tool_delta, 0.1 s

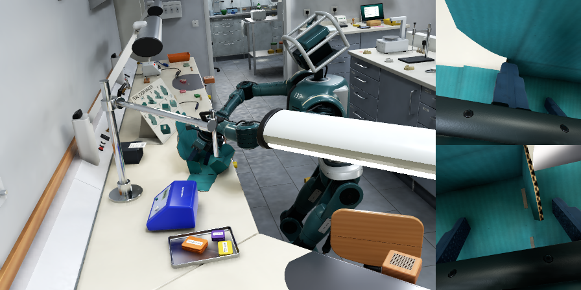R -114 822 1809, -36 93 7, 19 0 98, 110. L -183 755 1669, -57 81 15, 26 1 96, 0. Base. Camera 1715, -3 39 92, 100 8 0

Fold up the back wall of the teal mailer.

R502506492499503503499 L488499515500497500500 B500500500
